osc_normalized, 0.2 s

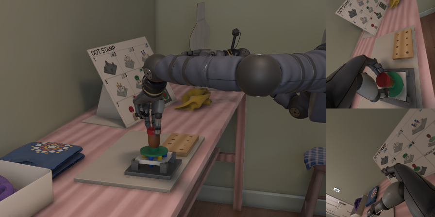R 596 -226 261, 14 99 5, 99 -14 -3, 96, tips 15 -12 123, 21 106 124, 4 106 125, -13 107 122, -28 104 102. L 520 330 138, -2 0 -100, -64 76 1, 43, tips 15 -17 124, 23 -75 125, 5 -75 125, -10 -43 56, -22 -42 51. Base. Camera -49 1543 562, 39 -88 -26, -91 -41 0

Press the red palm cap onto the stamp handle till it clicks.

[0.000, 0.000, 0.000, 0.000, 0.000, 0.000, -1.00, 0.000, 0.000, 0.000, 0.000, 0.000, 0.000, 0.000, 0.000, 0.000, 0.000, 0.000, 0.000, 0.000, 0.000, 0.000, 0.001, 0.002, 0.088, 0.005, -0.012, 0.000, -0.37, 0.000, 0.036, 0.000, 0.000, -0.039, 0.000, 0.007, -0.039, 0.000, 0.000, 0.002, 0.015, -0.005, 0.003, 0.022, 0.000, 0.000, 0.000]
